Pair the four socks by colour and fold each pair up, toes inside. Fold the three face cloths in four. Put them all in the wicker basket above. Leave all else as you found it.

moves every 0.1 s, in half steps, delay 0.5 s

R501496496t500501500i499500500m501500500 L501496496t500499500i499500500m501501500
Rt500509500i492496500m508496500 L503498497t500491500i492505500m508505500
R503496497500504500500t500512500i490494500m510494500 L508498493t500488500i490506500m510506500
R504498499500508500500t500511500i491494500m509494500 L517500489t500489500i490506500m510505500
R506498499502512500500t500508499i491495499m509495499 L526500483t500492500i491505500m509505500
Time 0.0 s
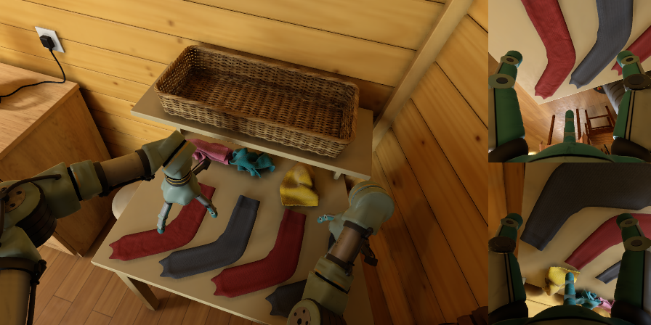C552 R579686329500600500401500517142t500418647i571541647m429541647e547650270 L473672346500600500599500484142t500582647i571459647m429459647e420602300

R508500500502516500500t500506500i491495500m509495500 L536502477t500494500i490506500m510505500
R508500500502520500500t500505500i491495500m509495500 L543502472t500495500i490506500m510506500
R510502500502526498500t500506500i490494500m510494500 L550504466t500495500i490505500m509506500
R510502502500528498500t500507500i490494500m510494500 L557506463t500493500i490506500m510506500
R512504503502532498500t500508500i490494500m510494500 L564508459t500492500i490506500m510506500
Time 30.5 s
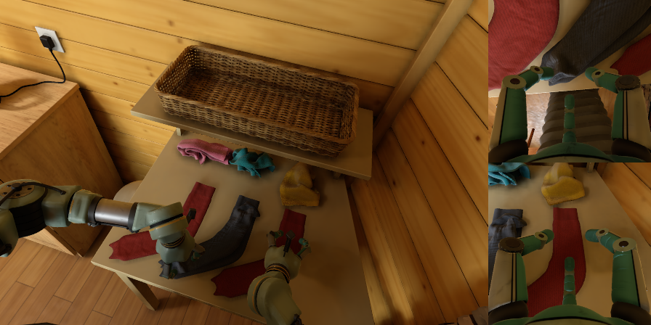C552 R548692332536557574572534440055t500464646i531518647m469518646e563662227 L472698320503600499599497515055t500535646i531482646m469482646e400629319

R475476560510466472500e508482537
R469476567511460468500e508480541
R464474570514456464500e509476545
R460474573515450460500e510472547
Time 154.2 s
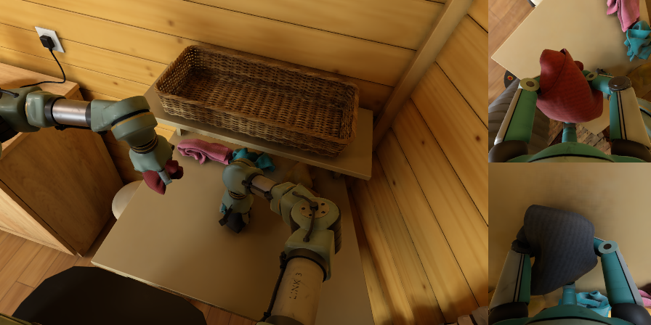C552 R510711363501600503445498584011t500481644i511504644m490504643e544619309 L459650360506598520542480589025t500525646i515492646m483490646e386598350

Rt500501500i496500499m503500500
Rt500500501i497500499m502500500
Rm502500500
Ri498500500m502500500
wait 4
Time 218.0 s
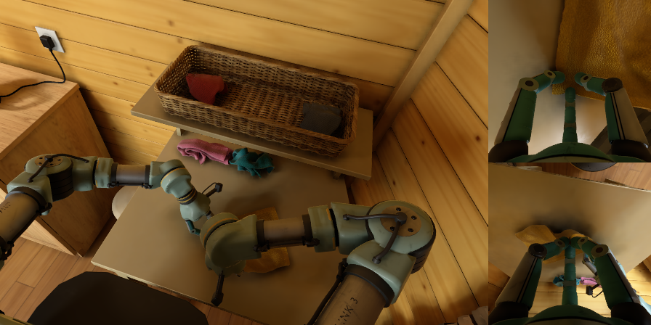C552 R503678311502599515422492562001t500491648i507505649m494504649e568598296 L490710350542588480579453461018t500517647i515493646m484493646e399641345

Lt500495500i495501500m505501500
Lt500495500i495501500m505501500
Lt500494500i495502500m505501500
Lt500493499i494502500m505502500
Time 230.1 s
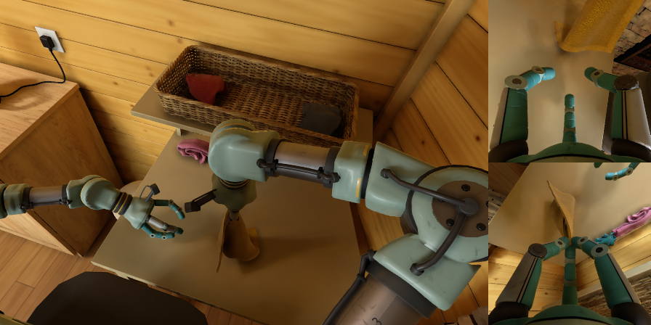C552 R505638331502599516497484599000t500491648i507505649m494505648e562561285 L465694343584552487534430437053t500534647i529483647m470483647e352648325

R500496500501530506500 L506502489500498498500
R502498500501526504500 L506502489500498498500
R502498498501522504500i474485481
R502498498502516502500 L504500493
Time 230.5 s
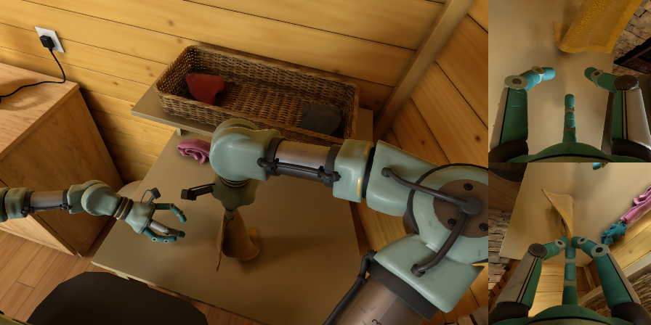C552 R506637331502599516522484596000t500491648i508505649m495505648e561559285 L467695341585551488534430437053t500534647i529483647m470483647e352649324

R500496498500510502500
hold
hold
hold
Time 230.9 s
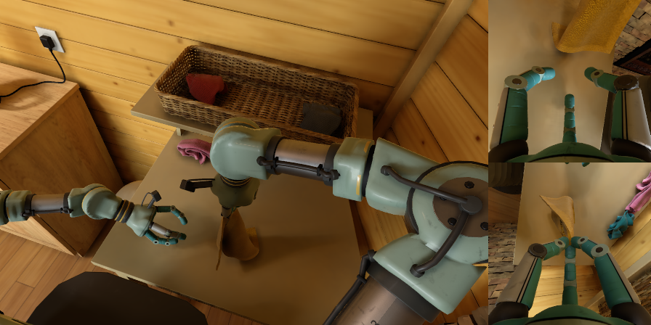C552 R506637331501599516539485591000t500491648i508505649m495505648e560557284 L468696339586550489534429438053t500534647i529483647m470483647e353650324

hold
R498498498500498500500
R496500501500494500500 L498498500500498500500
R489500506500488498500 L494498501
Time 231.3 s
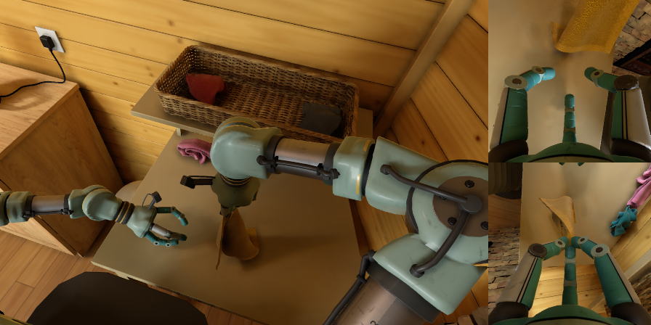C552 R506637332501599516545485588000t500491648i508505649m495505648e560557284 L468696339586550489534429438053t500534647i529483647m470483647e353651323

R484500509502480498500 L487498501502498500500
R479500514503474497500 L483496502502498500500
R476502517503470497500 L481496504
R473502519501466496500 L476496507502496500500
R471502520501462496500 L474498507
R469502522501460496500 L470498508502496500500
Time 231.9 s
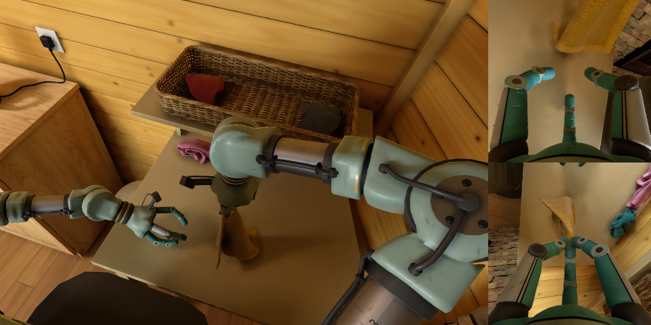C552 R505637332501599516542485589000t500491648i508505649m495505648e559557284 L468697339586550490534429438053t500534647i529483647m470483647e352651323

R469502522501462496500 L468498507504496501500
R469500520500464498500 L465498509504496501500
R471500520500466498500 L465496509504496501500
R473498519502466498500 L463498510502496502500
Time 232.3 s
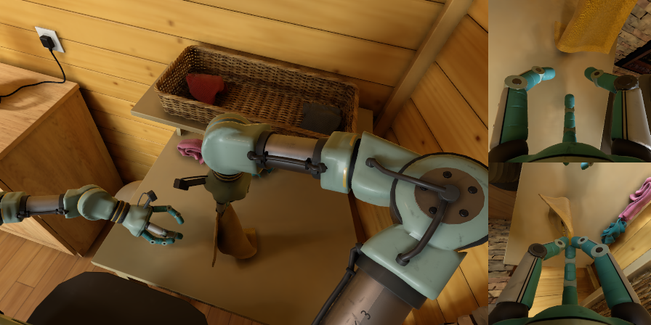C552 R501638335500599517527484595000t500491648i508505649m495505648e557559288 L465696340586550491535430438053t500534647i529483647m470483647e350649322

R475498519503468497500 L463498510502496502500
R475496519503468497500 L461498512502494502500
R473496521503468497500 L463496510504494501500
R471496522503466497500 L463496510504494501500
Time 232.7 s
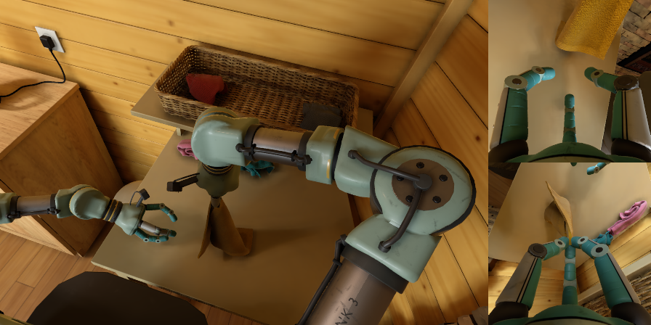C552 R496639339499599517505483598000t500491648i508505649m495504648e554562293 L459697342586551494536431438053t500534647i529483647m470483647e346648319

R471496522503466497500 L463496508504496501500
R470496524503466497500 L465498511504496501500
R473496523505466497500 L465498511
R473496523504466499500 L467498509502496500500
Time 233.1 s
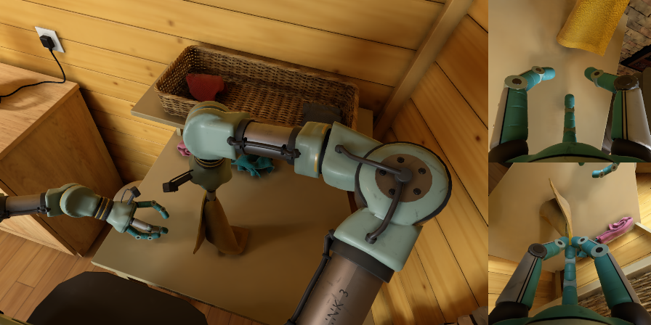C552 R491639343497598517486483598000t500491648i507505649m494504648e552565297 L453697344586552497539432438053t500534647i529483647m470483647e342646317

R475496521503468497500 L470496508502496502500
R475494519503472497500 L474496505502496502500
R478494518503474497500 L476496505
R481494514502478498500 L481498504502498500500
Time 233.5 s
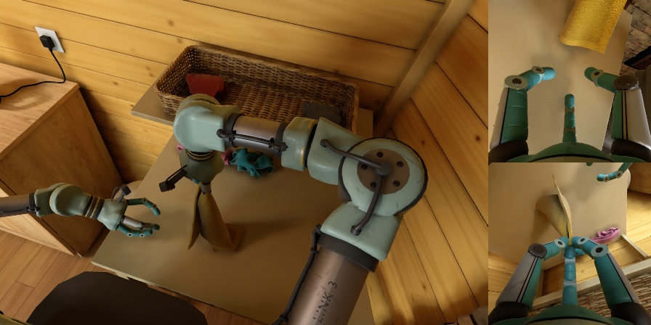C552 R486638347496598518467482593000t500491648i507505649m494504648e548568300 L447696346585552500541433438053t500534647i529483647m470483647e338643314

R485496513502480498500 L485498505502498500500
R490498508502486500500 L489498502
R493498505502490500500
R496496501 L496496499
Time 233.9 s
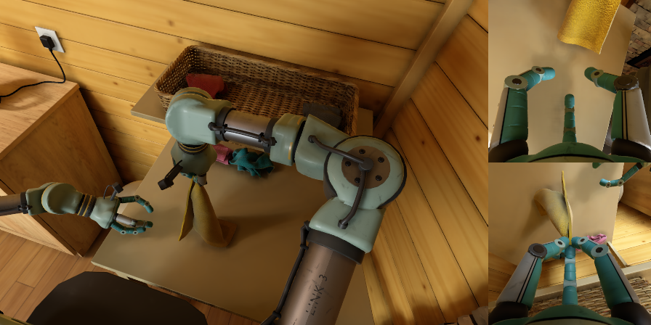C552 R482638351494598518450481585000t500492648i507505649m494504648e545571304 L441696348585553503543434438053t500534647i529483647m470483647e335642311

R498496500500498500500
R500496498
hold
hold
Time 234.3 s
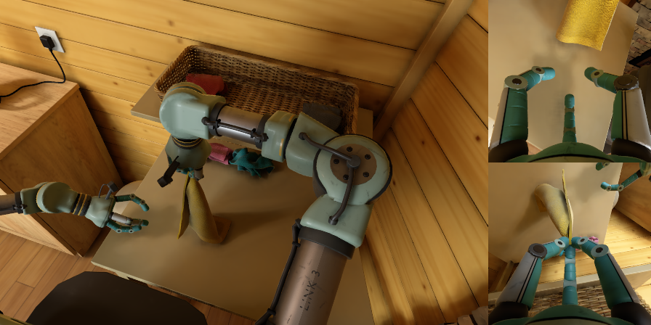C552 R478638354493598519441481578000t500492648i507505649m494504648e542573306 L438697349585553504544435438053t500534647i529483647m470483647e333641310

hold
hold
hold
hold
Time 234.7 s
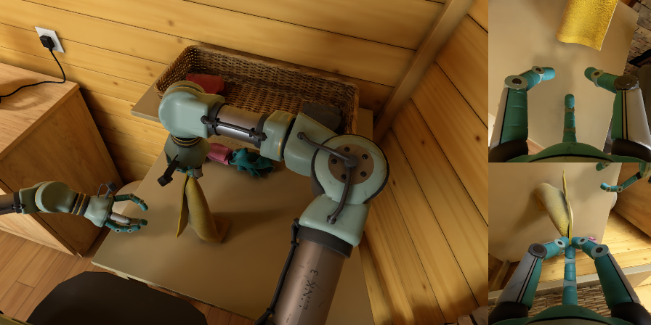C552 R478638354493598519439481577000t500492648i507505649m494504648e542573306 L437696349585553504544435438053t500534647i529483647m470483647e333640310

hold
hold
hold
hold
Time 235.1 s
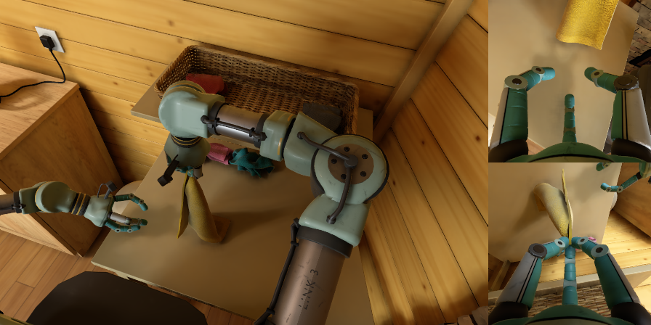C552 R478638354493598518439481577000t500492648i507505649m494504648e542573306 L437697349585553504544435438053t500534647i529483647m470483647e333640310

hold
hold
Le503488513
Le504476519
Le505466526
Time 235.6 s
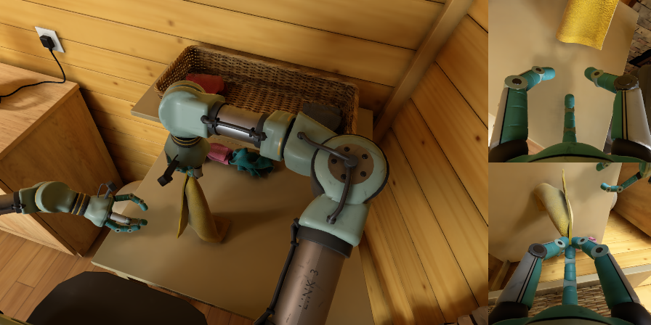C552 R478638354493598518439481577000t500492648i507505649m494504648e542573306 L437696349585553504544435438053t500534647i529483647m470483647e333640310

Le507468526
Le507468526
Le507470524
Le509472524
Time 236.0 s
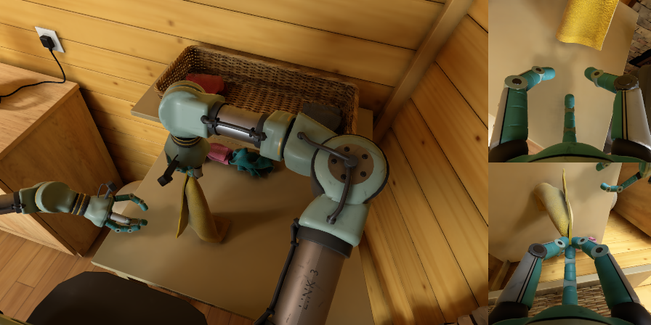C552 R478638354493598518439481577000t500492648i507505649m494504648e542573306 L437697349585553504544435438053t500534647i529483647m470483647e333640310

Le508472522
Le509474523
Le510476521
Le510476521
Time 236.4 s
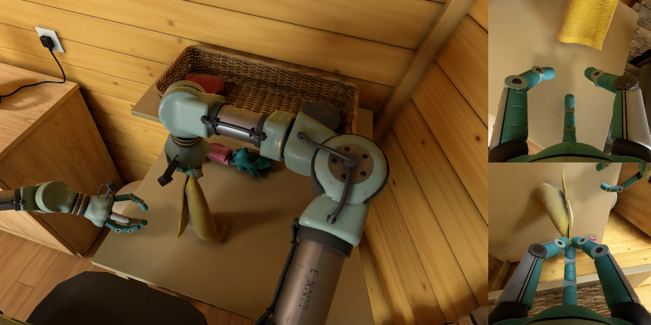C552 R478638354493598518439481577000t500492648i507505649m494504648e542573306 L437697349585553504544435438053t500534647i529483647m470483647e334634314

Le510480519
Le510480519
Le512480519
Lt500498500i498501500m502501500e512480519
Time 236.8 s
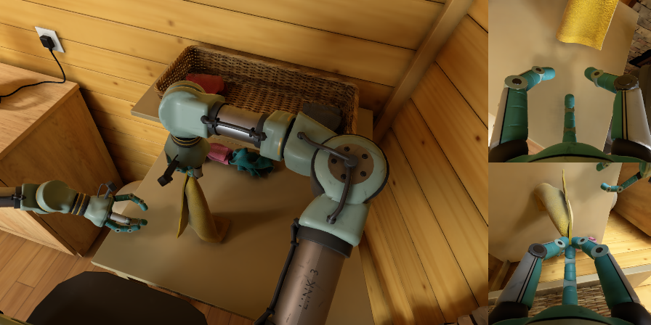C552 R478638354493598518439481577000t500492648i507505649m494504648e542573306 L437697349585553504544435438053t500534647i529483647m470483647e334629317

L503498495500498500500t500495499i495503499m505503499
L506498491498494502500t500498500i499501500m502501500
L512498484494490501500
L517496477489486502500
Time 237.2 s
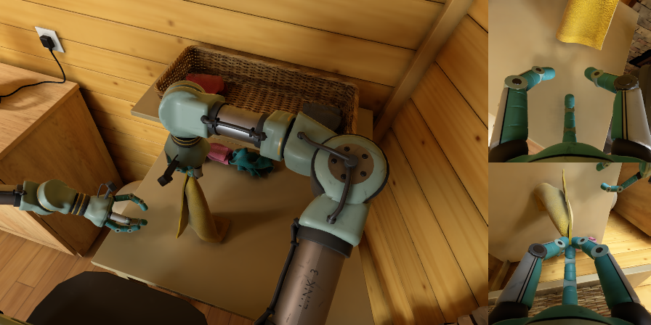C552 R478638354493598518439481577000t500492648i507505649m494504648e542573306 L437696349585553504544435438053t500534647i529483647m470483647e336626320

L523496470487482501500
L528496465484478501500
L533496462483474502500
L537496461481472502500
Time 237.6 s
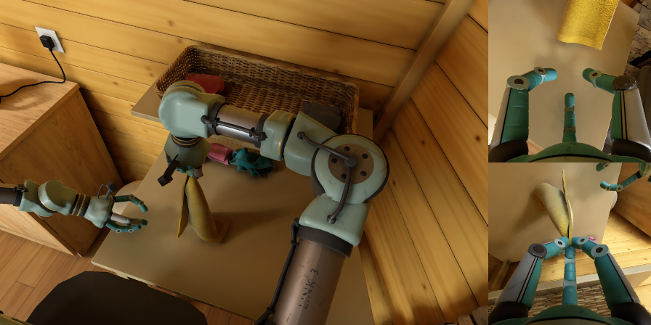C552 R478638354493598518439481577000t500492648i507505649m494504648e542573306 L438697349585553505545434439046t500531647i527485646m473484646e337623322

L539496459481470502500
L539496461479470502500
L537496463481472502500e521524515
L535496469483476502500e525526516
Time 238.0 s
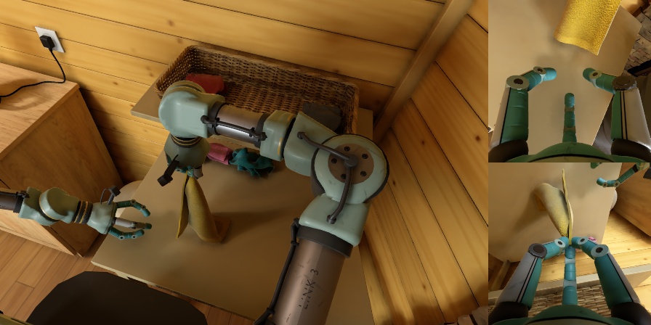C552 R478638354493598518439481577000t500492648i507505649m494504648e542573306 L441697345584554510551430450048t500532647i528484647m473484647e338623323

L536498475485478501500
L538498477485480501500
L541498480488480499500
L543498481488480499500
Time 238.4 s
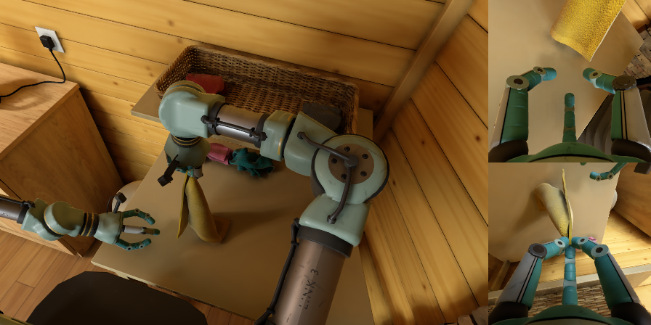C552 R478638354493598518439481577000t500492648i507505649m494504648e542573306 L448697339581557518559426467048t500532647i528484647m473484647e341625325

L545500483488480499500
L545500483488480499500
L542500485490482500500
L540500486492482498500
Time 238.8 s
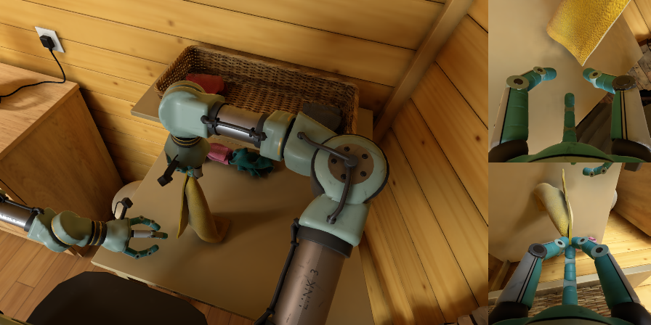C552 R478638354493598518439481577000t500492648i507505649m494504648e542573306 L453697335578559523563424482048t500532647i528484647m473484647e345630328

L531500488492486498500
L524498491494488499500
L517498496496490501500
L515498499502492502500
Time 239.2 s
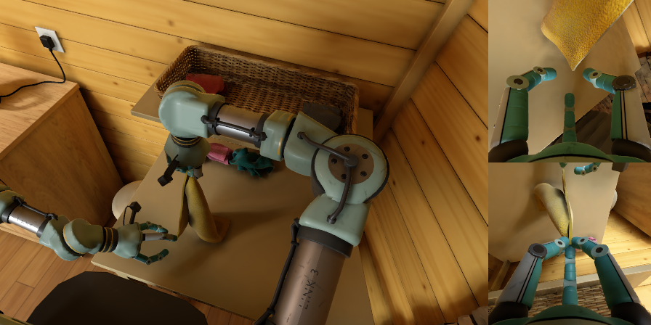C552 R478638354493598518439481577000t500492648i507505649m494504648e542573306 L460697333575560527564423494048t500532647i528484647m473484647e352635331

L511496504503492503500
L510496508506494501500
L510496512506494501500
L509498516505494503500
